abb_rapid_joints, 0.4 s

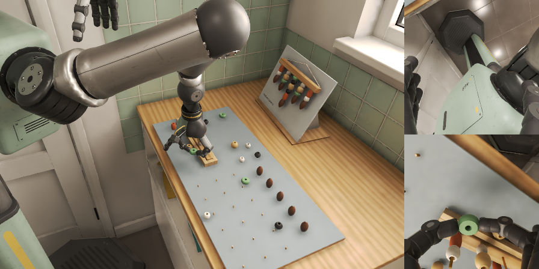R joints -50 131 28 129 -52 2 55, 402 -305 60, 0 0 -100, -20 98 -1, 21, tips 0 -24 128, 23 88 140, 0 15 130, -23 87 140. L joints 162 -12 -95 82 -65 84 -126, 226 -169 481, -22 3 -98, -82 -55 17, 126, tips 0 76 145, 23 -74 147, 0 -74 147, -23 -74 147. Torso joints 755. Camera -141 -803 728, 60 50 -63, 65 -76 1
T_ROB_R: MoveAbsJ [-49.9,131.0,28.2,128.8,-52.5,2.4,55.1], vmax, fine, tool0;
T_ROB_R: g_MoveTo 20.7;
T_ROB_R: Set_thumb [0.0,-23.6,128.4];
T_ROB_R: Set_index [23.0,87.5,140.3];
T_ROB_R: Set_middle [0.0,14.9,130.0];
T_ROB_R: Set_ring [-23.0,87.0,140.2];
T_ROB_L: MoveAbsJ [161.7,-11.6,-94.8,81.9,-65.2,84.4,-126.5], vmax, fine, tool0;
T_ROB_L: g_MoveTo 126.1;
T_ROB_L: Set_thumb [0.0,75.7,144.9];
T_ROB_L: Set_index [23.0,-74.1,146.5];
T_ROB_L: Set_middle [0.0,-74.1,146.5];
T_ROB_L: Set_ring [-23.0,-74.1,146.5];
Set_torso [754.8];

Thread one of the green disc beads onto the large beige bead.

T_ROB_R: MoveAbsJ [-47.6,132.7,31.7,127.2,-55.4,7.6,38.9], vmax, fine, tool0;
T_ROB_R: g_MoveTo 5.7;
T_ROB_R: Set_thumb [0.0,-19.9,127.1];
T_ROB_R: Set_index [23.0,79.3,144.1];
T_ROB_R: Set_middle [0.0,8.8,127.4];
T_ROB_R: Set_ring [-23.0,78.6,144.9];
T_ROB_L: MoveAbsJ [161.8,-11.7,-94.9,81.8,-65.2,84.5,-126.5], vmax, fine, tool0;
